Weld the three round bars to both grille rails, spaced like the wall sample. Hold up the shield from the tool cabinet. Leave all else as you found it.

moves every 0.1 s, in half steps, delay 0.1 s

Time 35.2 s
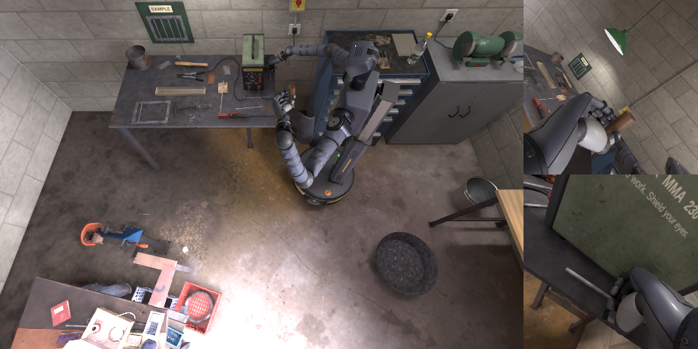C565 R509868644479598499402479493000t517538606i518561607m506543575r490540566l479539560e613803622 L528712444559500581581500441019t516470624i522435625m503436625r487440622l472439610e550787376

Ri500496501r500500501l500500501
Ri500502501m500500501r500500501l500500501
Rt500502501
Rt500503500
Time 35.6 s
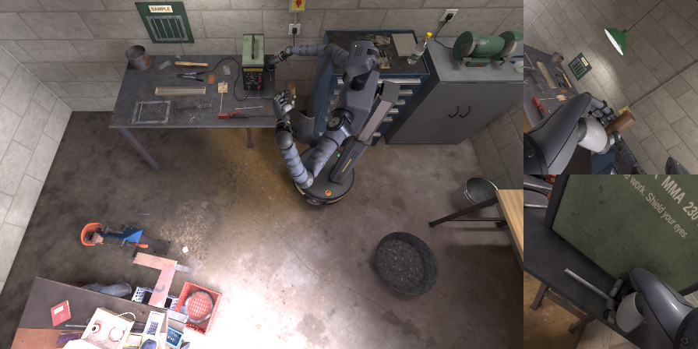C565 R509867644479598499402479493000t518539606i518559608m506544574r490540566l479539560e613803622 L528712444559500581581500441019t516470624i522435625m503436625r487440622l472439610e550787376

Rt500503500
Rt500502498i500496498m500500499r500500499l500500499
Rt501505496i501491496m500500497r500500497l501500497
Rt501509493i502488494
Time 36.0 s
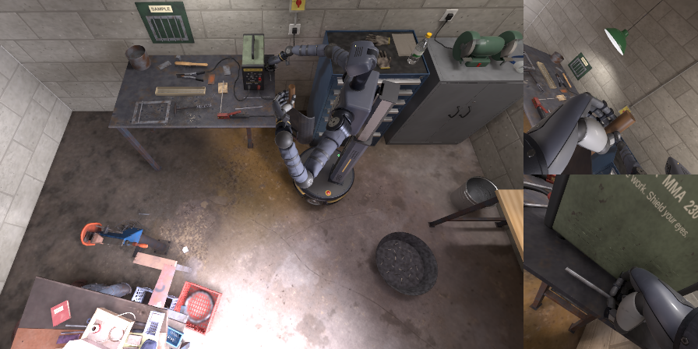C565 R509868644479598499402479493000t518541606i518560608m506543574r490540566l478539559e613803622 L528712444559500581581500441019t516470624i522435625m503437625r487440622l472439610e550787376

Rt502511493m500500497r500500497l501501497
Ri502490495m500500497r500500497
Rm500500497r500500497l501500498
Rm500500497r500500497l500500498
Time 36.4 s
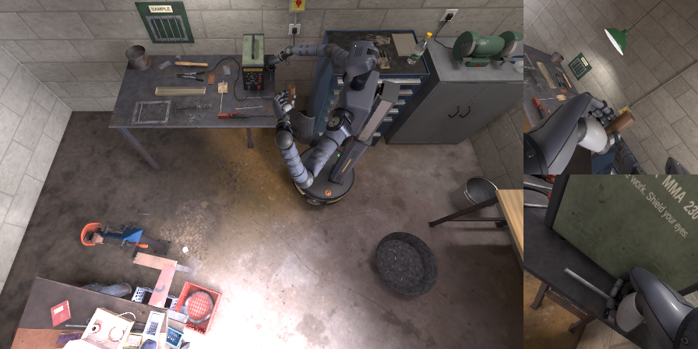C565 R509868644479598499402479493000t518540607i518558607m506544570r490540562l479540556e613803622 L528712444559500581581500441019t516470624i522435625m503436625r487440622l472439610e550787376

hold
Rt501512492m500500497r500501497l500500498
hold
R500492500m500500497l500501498
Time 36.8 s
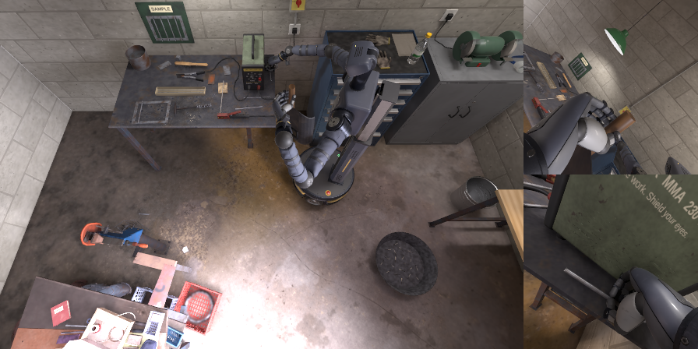C565 R509868644479598499402479493000t518540607i519558607m506544566r490540558l479540553e613803622 L528712444559500581581500441019t516470624i522435625m503437625r487440622l472439610e550787376

R500482500
R502470502t501508495i501493497m500501498r499501499
R508460501i501492497l500501499
R516440502t501509495m500501499r500501499
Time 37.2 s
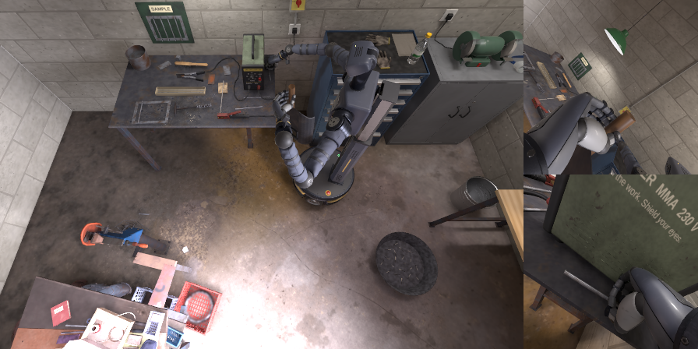C565 R509864644479598499402479493000t518544604i519555605m506544564r490541557l478541552e614801623 L528712444559500581581500441019t516470624i522435625m503436625r487440622l472439610e550787376

R524420498r500501499e538452524
R529408491i502492496r500502499e544442525
R531404481t502510494e550448521
R527424476
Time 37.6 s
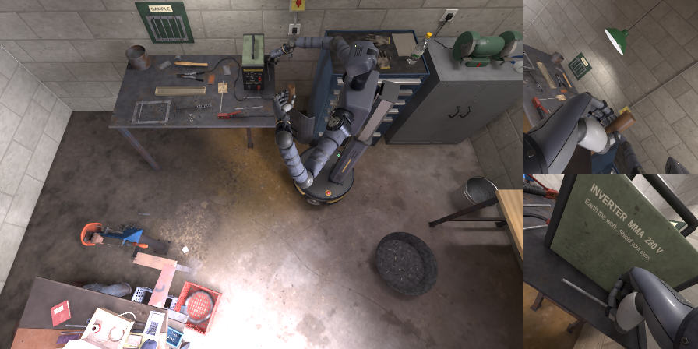C565 R513848643479598499402479493000t518544605i520554606m506545563r490542556l478542551e622791628 L528712444559500581581500441019t516470624i522435625m503436625r487440622l472439610e550787376

R514464484t500504497i498497498m500501498r500501498l500501498
Rt499499500i497501501
Rt500499500m500500501r500499501l501500501
Rm500499504r500498504l501498503 Lt505466485i498523490
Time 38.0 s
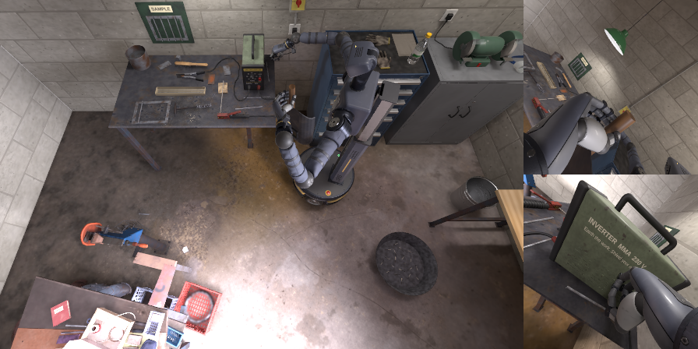C565 R517838640479598499402479493000t517543605i519555607m506546561r490544554l478543549e628787629 L528712444559500581581500441019t516470624i522435625m503437625r487440622l472439610e550787376

Rm500498505l501498504
Rm500499504r500499503
Rt501504498i501497498m500500503r500500502l500500502
Rt502509495i502493496m500500501l500500501
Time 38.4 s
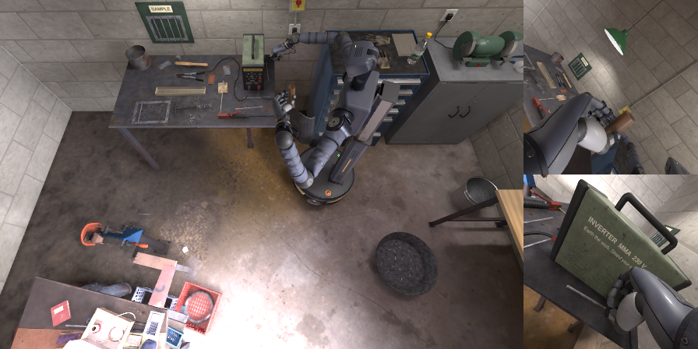C565 R517839640479598499402479493000t517543606i519555607m506544566r490542559l479540553e627787629 L528712444559500581581500441019t515470624i520436625m503437625r487440622l472439610e550787376

Rt502510494i502492495m500501498r500501498l500501498
Rt500504497i500497498m500500497
Rt500501500i499500501m500500498
Rt500487512i497509511m500499502r500499502l501500502
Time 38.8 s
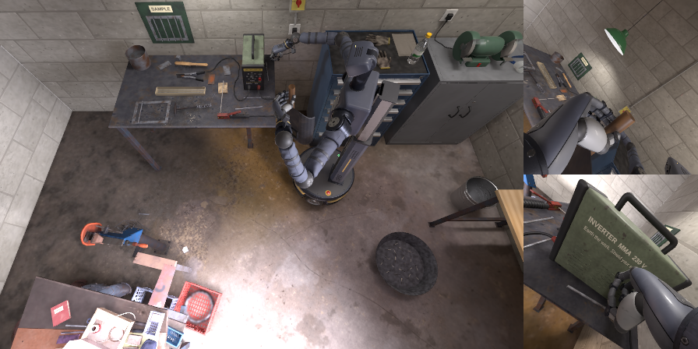C565 R517839640479598499402479493000t518544605i521554606m506545565r490542558l478541552e627787629 L528712444559500581581500441019t515470624i520436625m503437625r487440622l472439610e550787376

Rt498462520i496535520m500499507r500498504l501497503
Rt498450515i496548513m500499508r500498507l500499504
Rt498462505i498535503m500500506l500499502
Rt499481498r500500504l500500502
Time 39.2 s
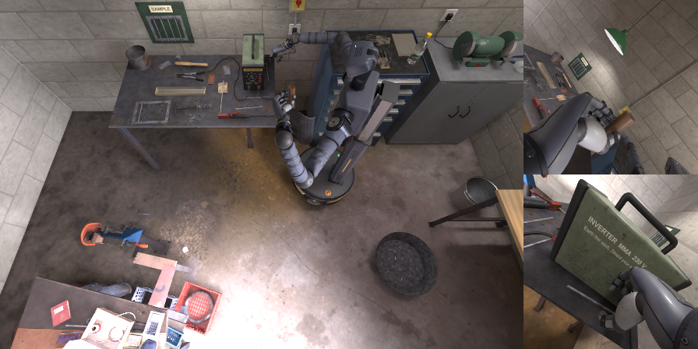C565 R517839640479598499402479493042t516509625i516589626m506543571r490540562l479539555e627787629 L528712444559500581581500441019t515470624i520436625m503437625r487440622l472439610e550787376

Rt499491498i499505499l500500502
Rl500500502
Rl500500502
hold
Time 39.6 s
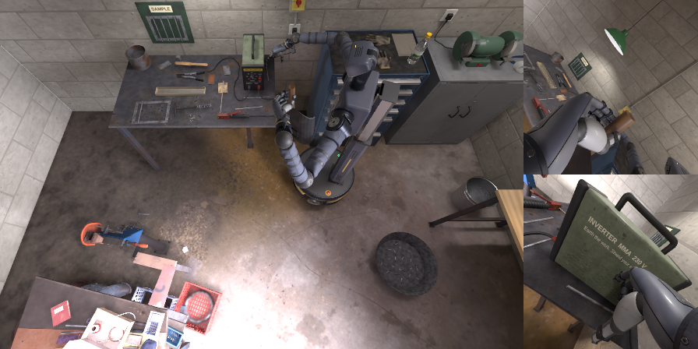C565 R517839640479598499402479493072t515488623i515606624m506543574r490540566l478539558e627787629 L528712444559500581581500441019t515470624i520436625m503437625r487440622l472439610e550787376

hold
R501520504
R497540507500498500500
R495554509
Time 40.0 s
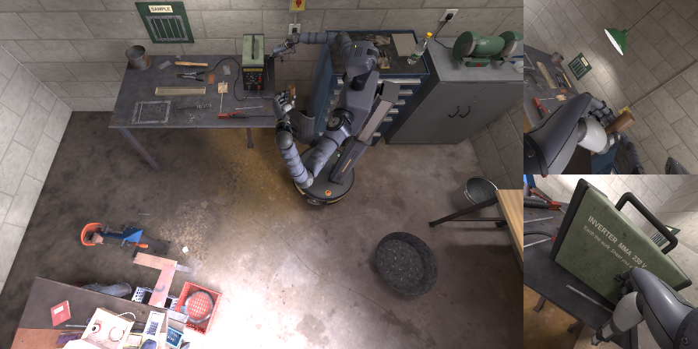C565 R517840640479598499402479493073t515487623i515606624m506543574r490540566l478539559e627787629 L528712444559500581581500441019t515470624i520436625m503437625r487440622l472439610e550787376

R496560511500498500500
R496562511
R496558511500498500500
R497552509
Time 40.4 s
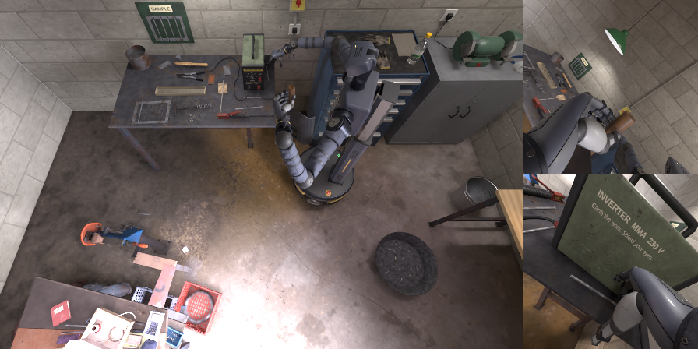C565 R516853642479598498403479492073t515487623i515606624m506543574r490540566l478539559e624793627 L528712444559500581581500441019t515470624i520436625m503437625r487440622l472439610e550787376

R497544505
R498536502
R498528500
R500524502
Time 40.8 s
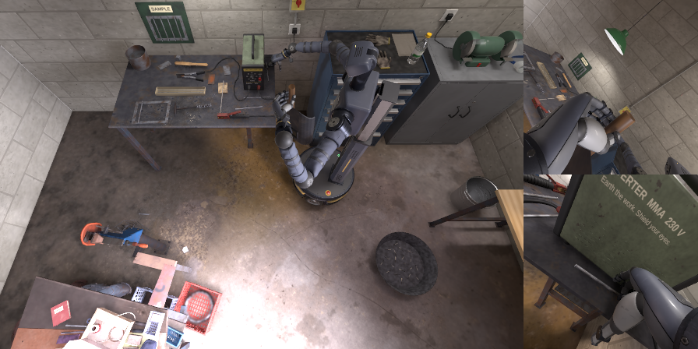C565 R515863643480598498403479491073t515487623i515606624m506543574r490540566l478539559e620799625 L528712444559500581581500441019t515470624i520436625m503437625r487440622l472439610e550787376

R500522500
R506516501
R510504500
R512498502
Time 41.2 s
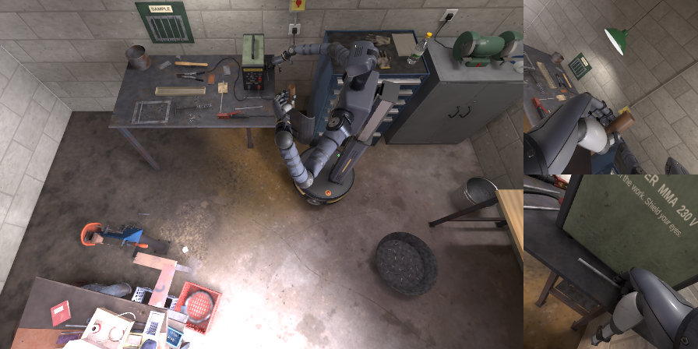C565 R515867643480598498403479491073t515487623i515606624m506543574r490540566l478539559e620801624 L528712444559500581581500441019t515470624i520436625m503437625r487440622l472439610e550787376

R514498502
R514500502
R514502502
R512500502e511490504
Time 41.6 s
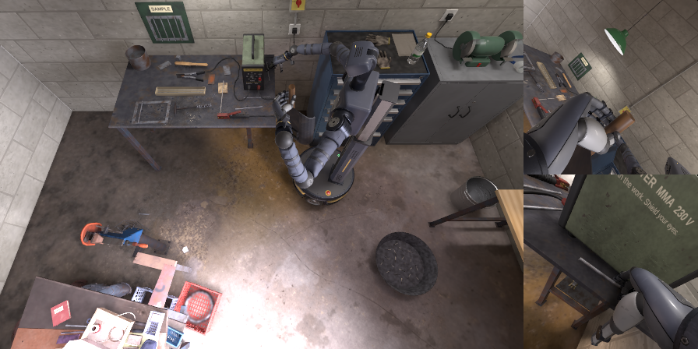C565 R518867644479598498403479491073t515487623i515607623m506543574r490540566l478539559e623801625 L528712444559500581581500441019t515470624i520436625m503437625r487440622l472439610e550787376

R512500502i501498501
R512500502
R514500500t500509502
R508488501t501516501i500499500
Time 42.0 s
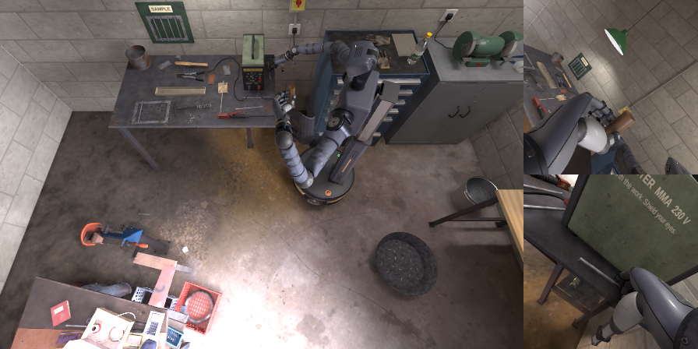C565 R521867644479598498403479491072t515488623i516606624m506543574r490540566l478539559e625799626 L528712444559500581581500441019t515470624i520436625m503437625r487440622l472439610e550787376

R500478500t500515499
R494472499t500511495
R494472499t500510488
R494476501t501511485
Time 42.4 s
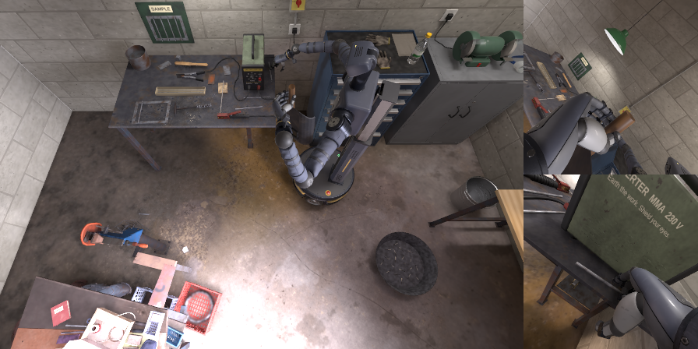C565 R521863644479598498403479491053t515505622i516602625m506543574r490540566l478539559e626798626 L528712444559500581581500441019t515470624i520436625m503437625r487440622l472439610e550787376

R494480501t501510488
R492486499t501512494
R490492500t501512498
R490496500t500504499i499498501
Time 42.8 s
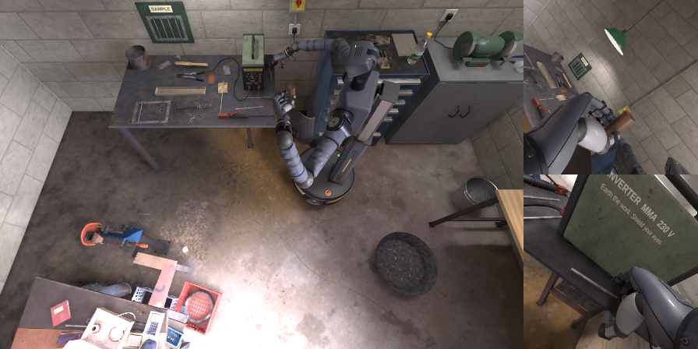C565 R519859644479598498403479491038t516519607i516601625m506543574r490540566l478539559e625796627 L528712444559500581581500441019t515470624i520436625m503437625r487440622l472439610e550787376

R492498499t500502498i499490502m500500499r500500498l501500499
R494498501t501501500i500494500m500500501r499500500l501500500
R494498501i500491496m500500501r500500501
R492498499i500493493r500500501l500500501
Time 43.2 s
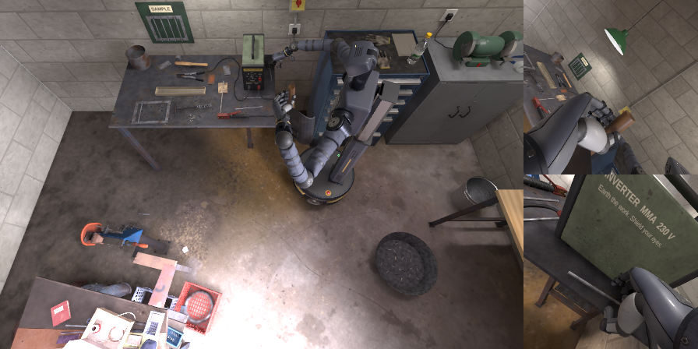C565 R517858644480598498403479491027t517526606i515593626m506543574r490540565l479539559e623796627 L528712444559500581581500441019t515470624i520436625m503437625r487440622l472439610e550787376

R492498499t500501500i500489485
R492498501i501489485
R492498501t499499500i501490490
R492498499t499495500i501490497
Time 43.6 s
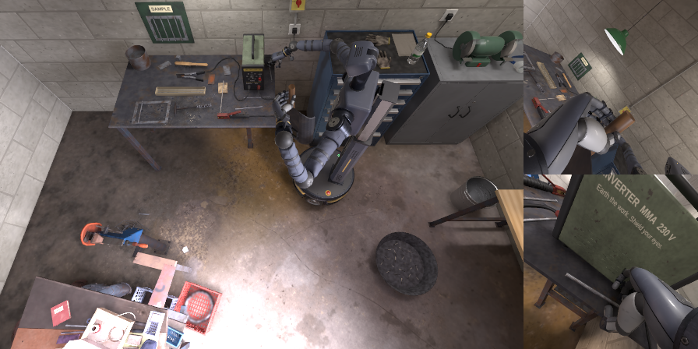C565 R515858644480598498403479491020t517527607i515579611m506543575r490540566l479539560e622797626 L528712444559500581581500441019t515470624i520436625m503437625r487440622l472439610e550787376

R494500499t499492500i501489500
R494500499t500499499i501496499m500500499
R492498501t501508498i501494497m500500497r500500497l500500498
R492498501t501504500i501496500m499500500r499500500l500499500
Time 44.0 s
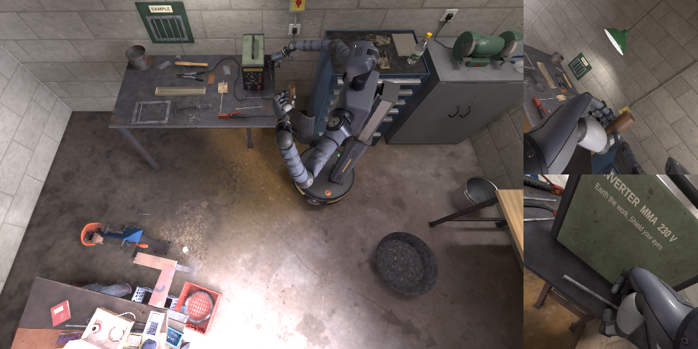C565 R514858644480598498403479491019t516521606i517567608m506543574r490540566l479539560e620797626 L528712444559500581581500441019t515470624i520436625m503437625r487440622l472439610e550787376

R494500501t500503501i500497501m500500501r500500501l500500501
Rt500501501
Rt501503500
R500498500t500501499i500497499
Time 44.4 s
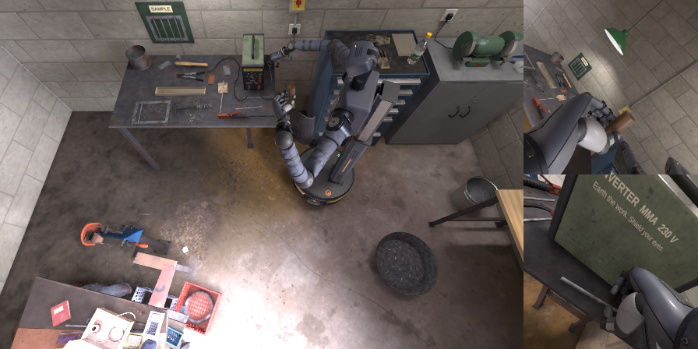C565 R512858644480598498403479491012t517527607i518564608m506543574r490540566l478539560e618797625 L528712444559500581581500441019t515470624i520436625m503437625r487440622l472439610e550787376

Rt500505498i501493497m500500497r500500497l501500498
R500502498t500501500i500501500m500500501r499500500l501500500
R494518499500498500500m500500501r500500501
R490534498500496500500l500500501 Lt505466485m500510495
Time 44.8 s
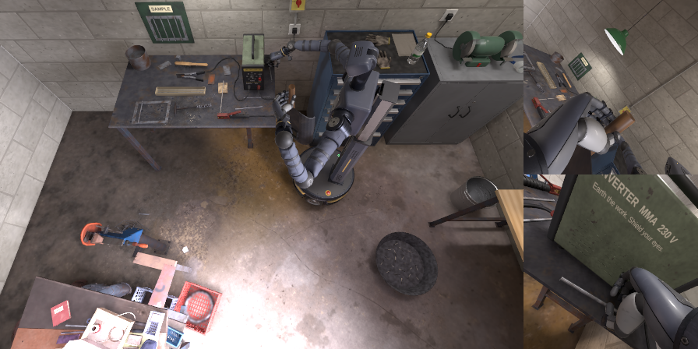C565 R512858644479598498403479491007t517531606i518562607m507543574r490540565l479539559e617798625 L528712444559500581581500441019t515470624i520436625m503437625r487440622l472439610e550787376

R490540500
R492536499500498500500
R496532501
R500526500
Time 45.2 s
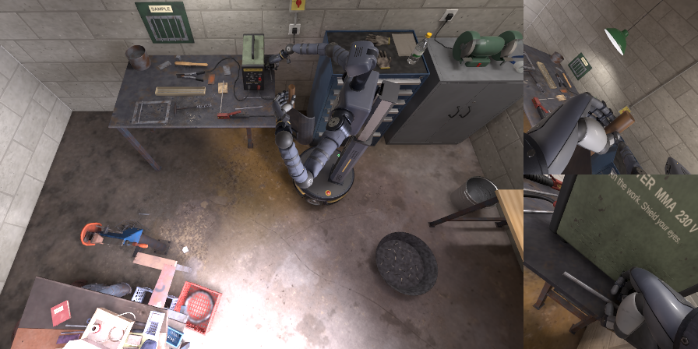C565 R510866643480598497403480489009t518530606i518564608m507543574r490540566l479539560e614802622 L528712444559500581581500441019t514470624i520436625m502437625r487440622l472439610e550787376

R500514500
hold
hold
Rt500503501i500496500
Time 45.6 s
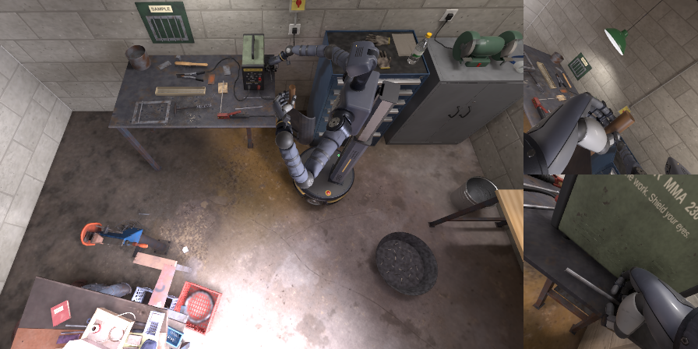C565 R510868643480598497403479489008t517531605i518564608m507543574r490540566l479539560e613804621 L528712443559500581581500441019t514470624i520436625m502437625r487440622l472439610e550787376

Rt500504501i500495500
hold
Ri500495500
Rt500502501i500495500
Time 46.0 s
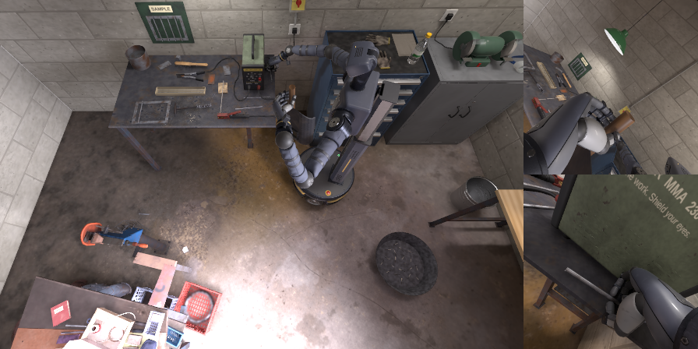C565 R510868643480598498403480489003t517534606i518560608m507543574r490540566l479539560e613804621 L528712443559500581581500441019t514470624i520436625m502437625r487440622l472439610e550787376

Ri500495500
Rt500502501i500501500
hold
Rt501502501 Lt505466485i501522491m501509496
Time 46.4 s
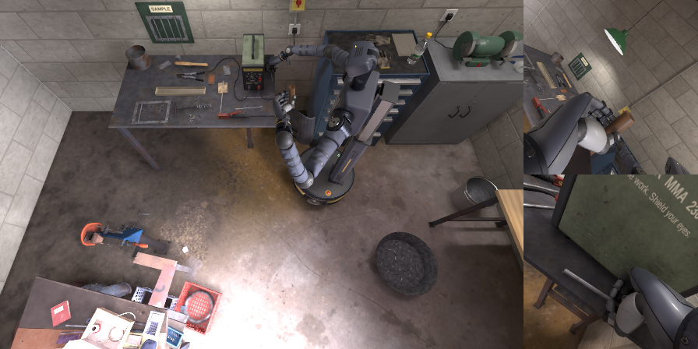C565 R510868643480598498403480489000t517537606i519556608m507543574r490540566l479539560e613804621 L528712443559500581581500441019t514470624i520436625m502437625r487440622l472439610e550787376

Rt501502501
Rt500502501
Rt500500501 Li498520492
Rt501502499i501496498m500500499r500500499l500500499 Li497518493r500504499
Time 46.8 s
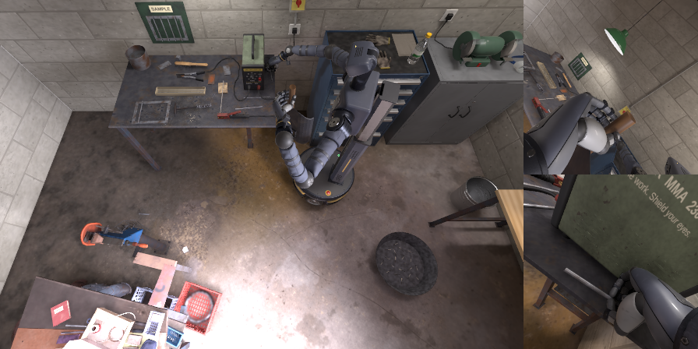C565 R510868643480598497403480489000t517539606i518559608m507543574r490540566l479539560e613804621 L528712443559500581581500441019t514470624i524437625m502437625r487438622l472439610e550787376

Rm500500498r500500497l500500498
Ri501496498m500500497l500500497
Rt500503498i500495498m500500497r500500497 Lt507466485i498520492r501505499
Rt500504498m500500497l500501498
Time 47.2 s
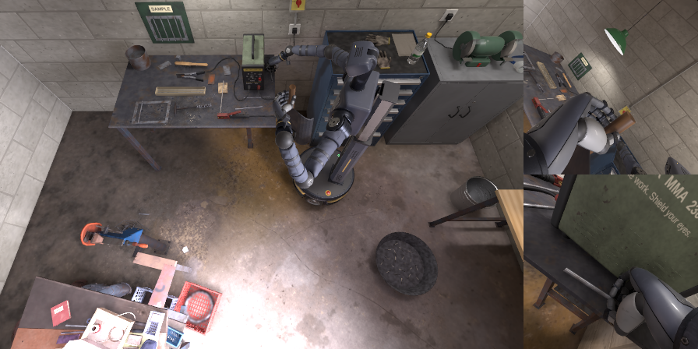C565 R510868643480598498403480489000t518539606i519558608m507543572r490540564l479539558e613804621 L528712443559500581581500441019t514470624i522436625m502437625r487439622l472439610e550787376

Rm500500497r500501498l500501498
Rt501506497i501494497r500501498
R502504500 Lm502508497r500503499
R502498500t501507497i501493496m500501498r499501498l501500498e503490506
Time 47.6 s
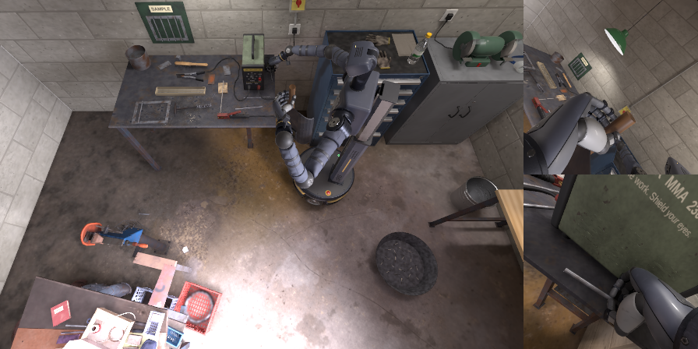C565 R510868643480598497403480489000t517539605i518557608m507543568r490541561l478540555e613804621 L528712443559500581581500441019t514470624i523436625m502437624r487439622l472439610e550787376

R502488500
R504472501t502508496i502491496m500501498r500501498l500501498
R508456501
R516436500t501510494i502490494m500500498r500501498 Lm501509496r500505498
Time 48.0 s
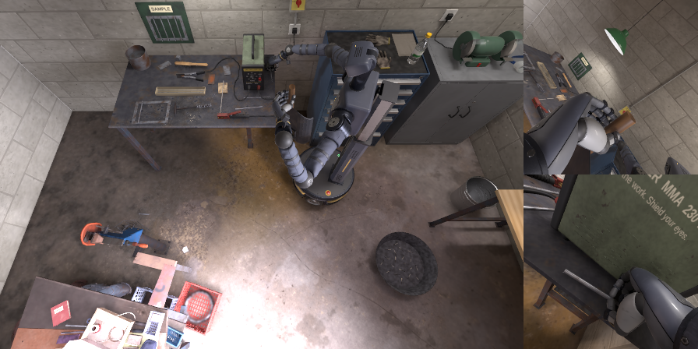C565 R510866643480598497403480489000t518539606i518557608m507545566r490542559l479541553e614801623 L528712444559500581581500441019t514470624i523436625m503437625r487439623l472439610e550787376

R522418499
R529408491t502512493i502489493m500500498l500500499
R531404481
R533408465
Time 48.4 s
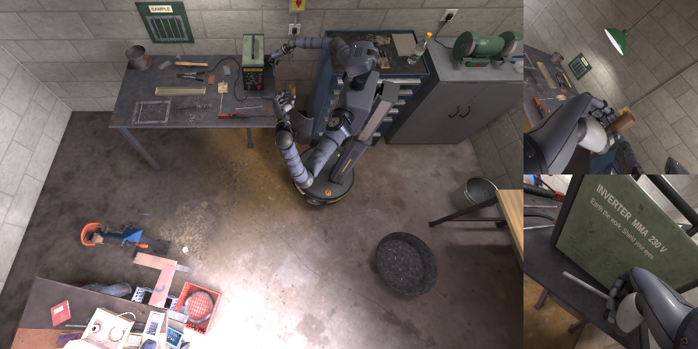C565 R515847642480598498403480489000t518540606i522557609m507545564r490543557l478541552e625791628 L528712444559500581581500441019t515470624i523436625m503437624r487440622l472439610e550787376

R533412452
R532418444
R531420441i497488492m500500499r500500499l500501499e537462506
R531420439e537462504
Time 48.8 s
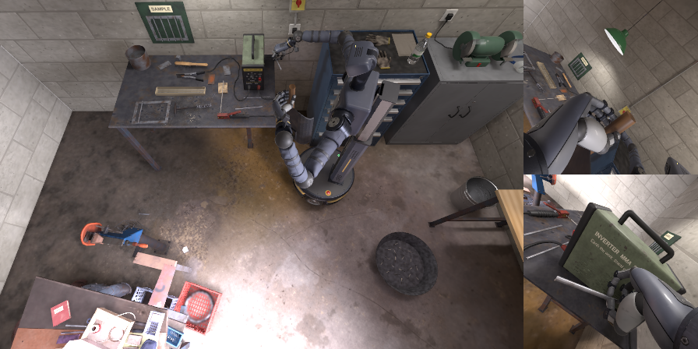C565 R521831633480598498403479489000t518540606i524557609m507545564r490543557l478541552e633784630 L528712444559500581581500441019t515470624i523436625m503437624r486440622l472439610e550787376

R529422437500498500500
R528426433500496498500
R525428429499494496500
R523430428501492496500
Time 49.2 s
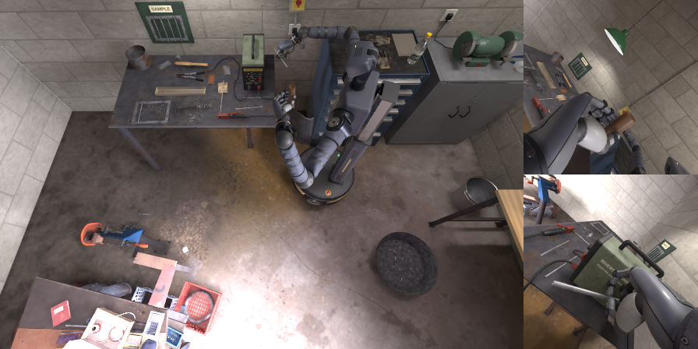C565 R528814619480598498403480488000t518540606i525556609m507545563r490543556l478542551e640778631 L528712444559500581581500441019t515470624i523436625m503437624r486440622l472439610e550787376

R521434424501488496500
R515438417501486494500t503512493i496488491 Lt507465485i497521492m500508497r501505498
R513444413501484492500
R511448411502482490500
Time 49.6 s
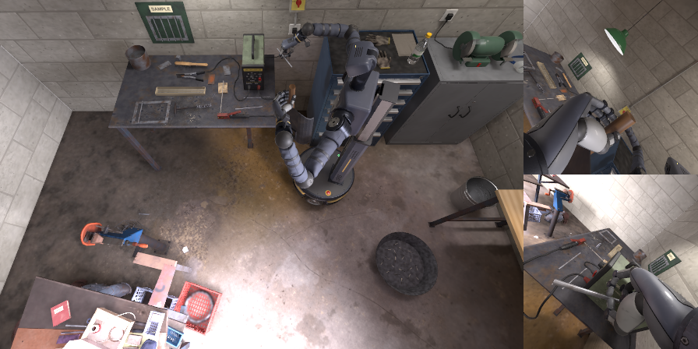C565 R532800602483599498404483480000t517540606i523557609m507545563r490543556l478542551e638775631 L528712444559500581581500441019t515470624i522436625m503437624r487440622l472439610e550787376

R510452409502480490500t501508495i501491495
R508454408502478490500 Lt506466485i499523491
R506456406502478490500e425478489
R506458408502478490500t501509495e423468484
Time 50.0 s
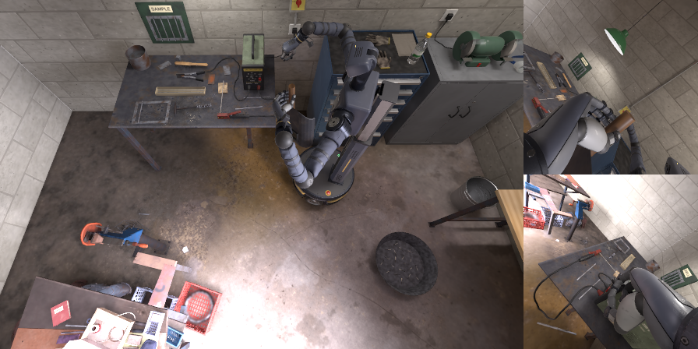C565 R534789583491600498407491466000t519543604i520553607m507545563r490543556l478542551e625773630 L528712444559500581581500441018t516469624i521435625m502437624r487441621l472439610e550787376

R505462412502480490500
R505468428503484491500
R504476449501488494500t500507496i500493496m500501499r500501498l500500499
R502488475499492496500t500502499i499497499m500501498l500501498
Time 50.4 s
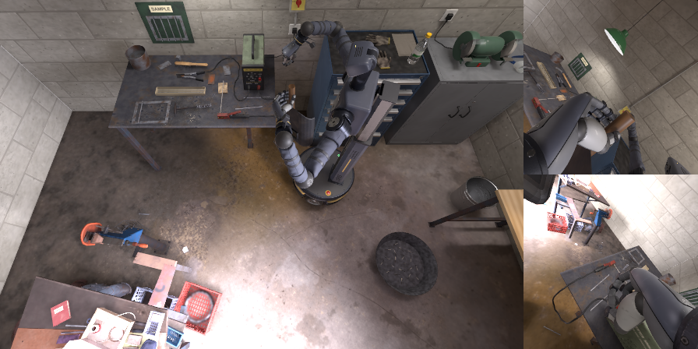C565 R536780563499600500413499451000t519543605i521553607m507545563r490543556l478542551e607766626 L528712443559500581581500441018t515469624i521435625m502437624r487441621l472439610e550787376

R501496494t499499500i498500500m500500499r500501499l501500499
R502500502500500500500i499501500m500499503r500499502l501499502
Rm500499505r500498504l501498504
hold
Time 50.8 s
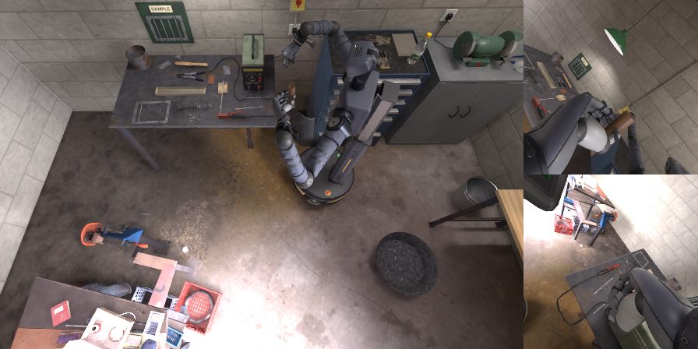C565 R536779561500600500414500449000t517541605i519554607m507545563r490543556l478542551e606766626 L528712444559500581581500441018t515469624i521435625m502437624r487441621l472439610e550787376

Rt501503498i501496498m500500503r500499503l501499503
Rt501507496i501492496r500500501l501500501 B500500504
Rt501509495i501491494m500500499r500501499l500501499 B499500514
Rt501504498i501496498m500500497r500501497l500501498 Lt505466485i500523490m502507498r501503499 B498500529
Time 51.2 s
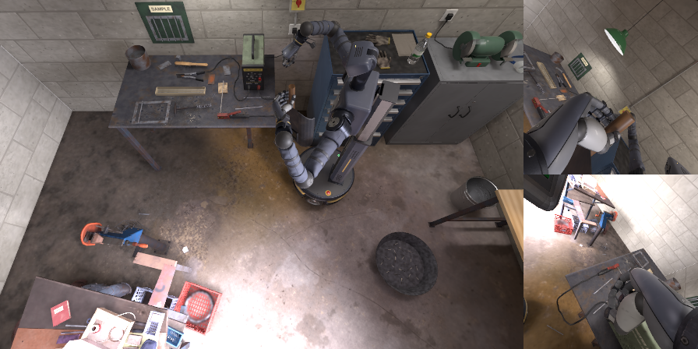C565 R535779560500600500414500449000t518542604i519553607m507544567r490542559l479541554e604766625 L528712443559500581581500441018t515469624i521435625m502437624r487441621l472439610e552787375

R501498496t500499501i499501501l500501498 L503498495 B498500542
R501498494l500500499 B497500552
Ri499501500m500500501r500500501l500499501 Li497521491m501509497 B497500561
Ri499499499m500500503r500499502l501499502 Lt506470488i496518493m500508497 B497500568
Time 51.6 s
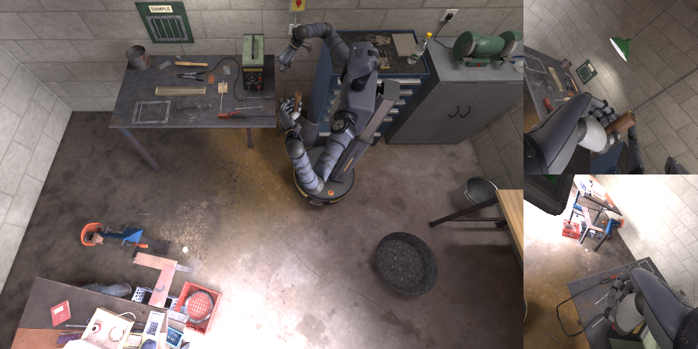C565 R529779549500600500420500440000t518541605i520554608m507544564r490542557l478542552e591766621 L535712431549500587587500451018t514470624i524437625m504436625r487439622l472439610e565787367

R502500500t501505497i501495497r500499503 Lt506475491i497515495m500507498 B496500573
Rt501510494i501491494m500500501r499500501 L502498500t505480493i498513495m500505498r500504499 B496500575
Rt501507496i501494496m500500497r499501497l500501498 Lt504486496i499511497m500503499r500502499 B496500575
R502498500t500501499i499499499r500501497 L504500499t500493498i499503500m501503499r500501500l500503500 B496500572
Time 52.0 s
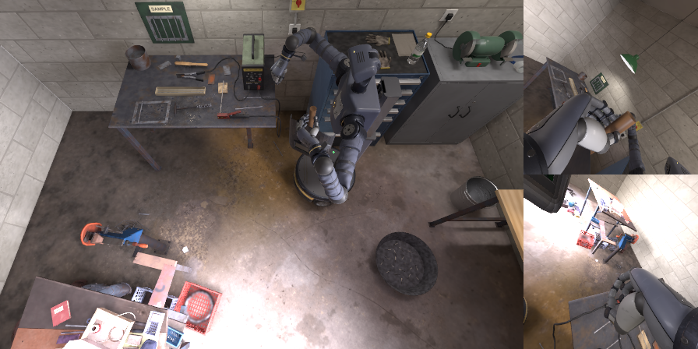C565 R520779524500600500435500424000t518543604i520553607m507544567r490542559l479541554e565766609 L551712411529500596596500471006t517461622i522442623m503439624r488442621l472439610e594787355

Rt500499500i499501500r500501498 L500502502i499501501m501502500 B496500567
Rm500500501r500500501l500500501 Lt498507504i500497503m501502502r500504501l500506500 B497500560
Rm500500502r500499502l500499502 Lt498506504i500499502m500502502l500506500 B498500551
R498500502m500500503r500499503 L498500502t499503503i500502501m500503501r500505500 B498500540
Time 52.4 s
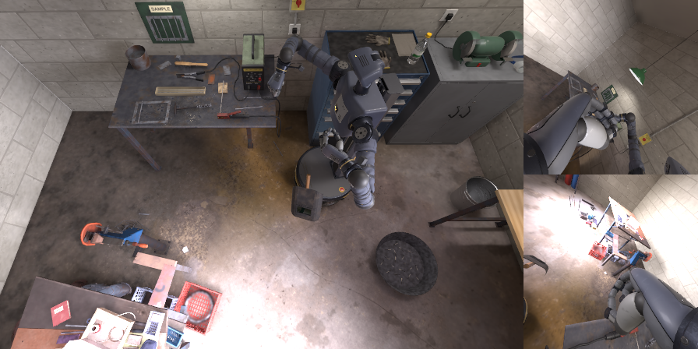C565 R517779498500600500454500411000t517541605i519554607m507544564r490542557l478541552e541766589 L573712394507500600600500493003t516460623i521443625m504442625r487444622l472444610e630787349

Rt501505498i501495498 Lt500497501i500505500m500506500r500504500 B500500500
R500500502t502509495i502491495m499500500r500501500 Lt500495500i500505500m500506500
Rt502509495i502491495m500500498r500501498l501501499 Lt501488496i500506498m500504498
Rt501508495m500500497r500501497l501501498 L497498507t503474488i499514494m500507496
